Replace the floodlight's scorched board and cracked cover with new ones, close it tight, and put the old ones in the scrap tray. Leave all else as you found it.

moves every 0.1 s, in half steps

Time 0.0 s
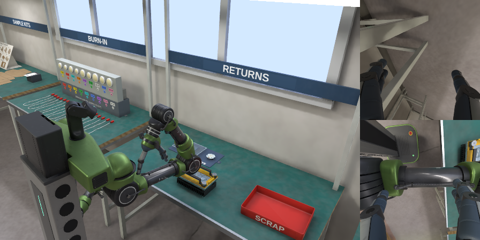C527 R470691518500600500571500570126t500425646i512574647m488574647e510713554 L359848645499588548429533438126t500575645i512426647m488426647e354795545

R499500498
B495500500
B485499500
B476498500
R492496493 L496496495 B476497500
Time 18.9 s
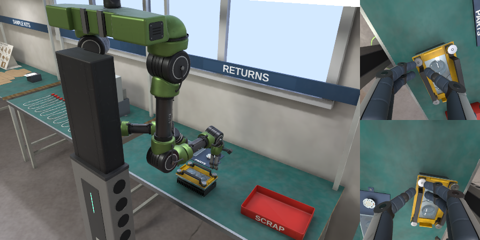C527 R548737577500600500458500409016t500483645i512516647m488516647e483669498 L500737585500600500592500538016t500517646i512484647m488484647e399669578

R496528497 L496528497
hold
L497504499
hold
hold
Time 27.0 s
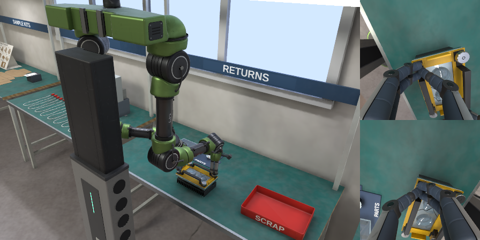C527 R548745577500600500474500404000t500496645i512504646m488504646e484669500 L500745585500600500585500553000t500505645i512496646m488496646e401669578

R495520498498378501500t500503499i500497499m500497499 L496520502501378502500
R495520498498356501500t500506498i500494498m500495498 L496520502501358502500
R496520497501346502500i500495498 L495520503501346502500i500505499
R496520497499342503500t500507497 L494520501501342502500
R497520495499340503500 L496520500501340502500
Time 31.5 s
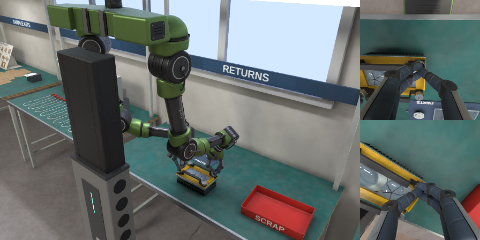C527 R548744577502600500599498487000t500496644i512503646m488503646e501668517 L500744586502600498436503577000t500504645i512496647m488496647e425667577

R495496498500654504500 L496498500504654503500m500501499
R494496501503654501500 L496498500502656499500t500499500i500501500m500501499
R496498502502656499500t500501500 L498500501502656499500i500501500m500501499
R501500502502656499500i500499500 L500500500501656497500t500498499
R503504501502646499500m500499500 L502504499501646497500t500499500
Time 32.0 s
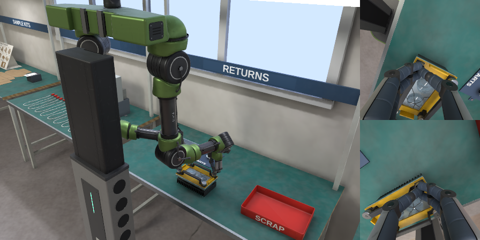C527 R547744576499600499532499405000t500496645i512504646m488504646e489669505 L499744585499600500541501591000t500504645i512496647m488496647e409669577

R503508501501632497500t500500499 L502508499498632496500
R500510500501610497500 L502510499500612496500t500499500
R497512499501548497500 L499512498498548496500
R496514500501476497500t500504498i500496498m500496498 L497516499499476498500t500499499i500502499m500502499
R497516499499414498500t500509496i500493497m500493497 L496518500498414501500t500497498i500504498m500504498
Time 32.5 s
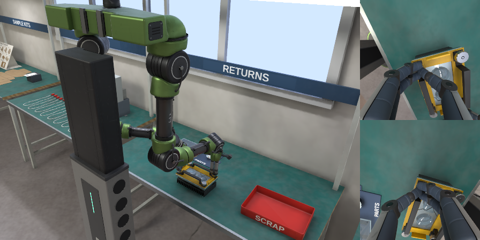C527 R548745577500600500473500404000t500496644i512503646m488503646e484669500 L500745585500600500585500552000t500504645i512496646m488496646e401669578

R497518499499376498500t500510496m500493497 L496520502498376501500t500495497i500505498m500505498
R497520499500356500500i500493497 L496520502500356500500t500490496i500508497m500508497
R497520499501344502500 L496520502500344500500t500493498i500505498m500506498
R497518499499356503500 L496520502501356502500t500495499i500503499m500505499
R497518499499398503500 L496520502501398502500
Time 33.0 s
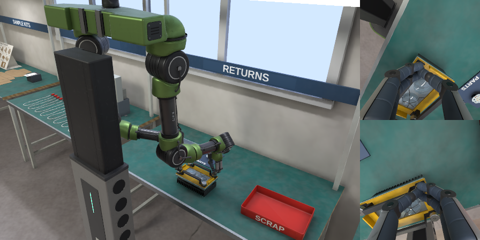C527 R547745577501600500562499422000t500497644i512503645m488502645e494669509 L499745586501600500508500600000t500504644i512498646m488496646e415669577

hold
hold
hold
hold
R499518498498448501500 L498520501498448501500
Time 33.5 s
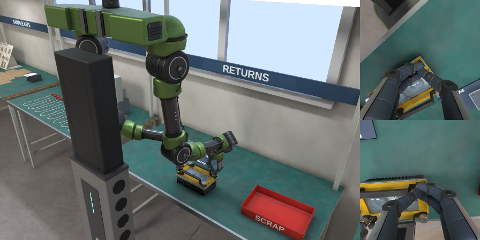C527 R547745577501600500578500437000t500497644i512503645m488502645e497669512 L499745586501600501486499599000t500504644i512498646m488496646e419669576

R498518496499398498500 L497520499496398500500
R497518495499360494500 L496520500493360494500
R497520493503348488500 L493520499491348486500
R498520490507346477500 L491522500487348477500
R498520490511346471500 L490522498485346472500
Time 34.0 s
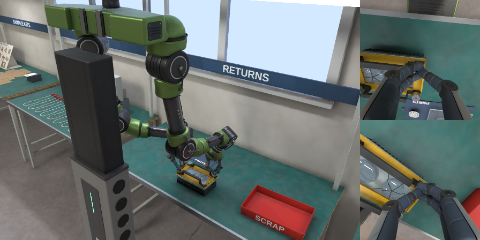C527 R546745576507600505598493516000t500497643i512503645m488502645e501668517 L498745585509600499417508555000t500503644i512497646m488497646e425667577

R500520491507346472500t500508497 L494522496483346479500
R504520494497344479500 L498522496483344492500
R507520497482344491500 L505520497482344513500
R510518502470344501500 L509520500480346527500
R511518504463346506500 L509520500479346530500
